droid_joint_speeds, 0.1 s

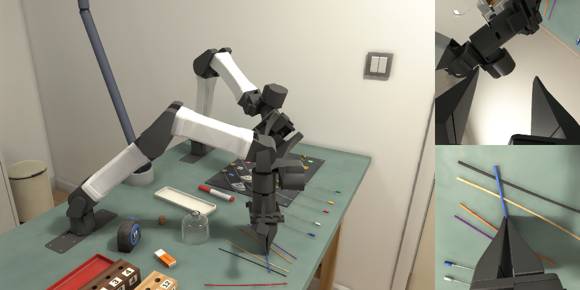R joints 22 50 58 69 92 -96, 535 -160 12, 6 -1 -100, -88 -47 -5, 2. L joints 21 10 116 -19 53 32, 463 18 177, 50 -84 -23, 56 51 -66, 75. Camera 768 -832 568, -45 81 -37, 88 48 0

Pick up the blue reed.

[0.00, 0.00, 0.00, -0.01, 0.00, 0.00, 1.00, 0.00, 0.00, 0.00, 0.00, 0.00, 0.00, 0.00]
